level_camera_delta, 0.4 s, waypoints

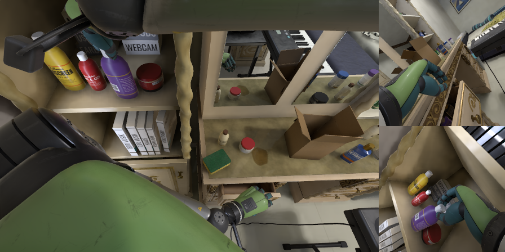R -168 212 320, -13 92 38, -66 -36 66, 19, tips 13 29 124, 23 62 125, 6 65 125, -10 43 56, -22 42 51. L 264 682 112, 53 81 27, -75 59 -31, 4, tips 15 -37 124, 24 -57 126, 6 -56 126, -10 -40 66, -21 -39 60. Camera 1438, 0 84 54, 100 0 0

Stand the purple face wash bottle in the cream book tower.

R500501500501500501488t500499500i500501500m500501501r500500500l501498501 L500500500500500500499t500501500i500500499m500500500r500500501l501500500
